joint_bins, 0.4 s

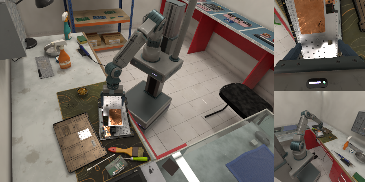R joints -30 44 -27 90 34 47 122, 640 150 829, 12 13 -98, 72 -69 0, 106. Torso joints 435. Base. Camera 1114 617 1615, -59 -39 -71, -64 76 12

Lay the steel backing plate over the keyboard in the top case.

131 143 133 108 127 132 123 232 128 128 128 128
